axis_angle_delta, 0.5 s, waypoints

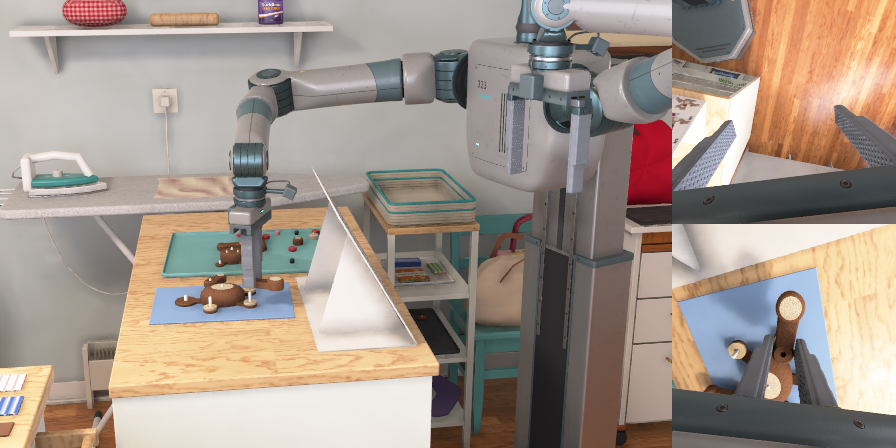R 630 -173 66, 0 0 -100, 70 72 0, 28. L 407 456 398, 0 0 -100, 0 100 0, 128. Base. Camera 1360 1517 736, -46 -84 -29, -87 48 -1

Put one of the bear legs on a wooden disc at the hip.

right position: -0.1 -0.1 -1.4; rotation: -0.11 0.12 0.99 0.5; gripper: 2.7
left position: 0.0 0.0 0.0; rotation: 0.86 -0.47 0.19 0.1
base: 0.0 0.0 0.0
